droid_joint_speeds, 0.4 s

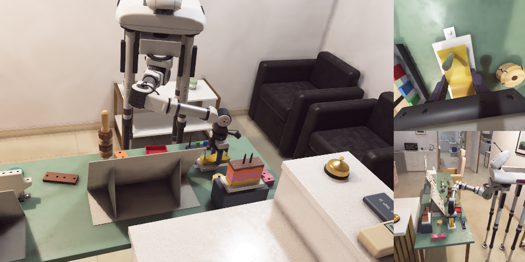R joints 19 99 -97 110 -84 80 -16, 626 273 34, 1 0 -100, 96 27 1, 50. Torso joints 562. Base. Camera 1952 -63 1061, -82 14 -55, 9 99 12

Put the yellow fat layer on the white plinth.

[0.00, 0.00, 0.00, 0.00, 0.00, 0.00, 0.00, 0.42, 0.000, 0.000, 0.000, 0.000]
